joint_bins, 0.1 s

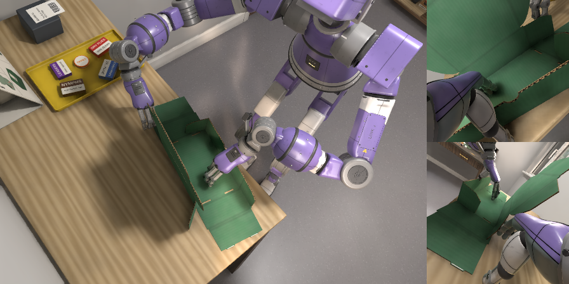R joints 51 52 -16 82 93 -78 -67, 493 -321 46, 4 10 -99, 37 92 10, 83, tips 15 -2 124, 21 96 125, 4 96 126, -12 97 122. L joints 69 26 -68 113 20 -80 52, 463 -9 18, -2 1 -100, -94 35 2, 96, tips 15 8 123, 21 -106 124, 4 -106 125, -13 -107 122. Torso joints 406. Base. Camera 1014 217 1201, -45 -23 -87, -64 76 13

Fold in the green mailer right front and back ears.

112 132 134 148 125 141 134 221 128 128 128 128 128 128 128 128 128 128 128 128 128 128 128 128 128 128 128 216 128 128 128 128 128 128 128 128 128 128 128 128 128 128 128 128
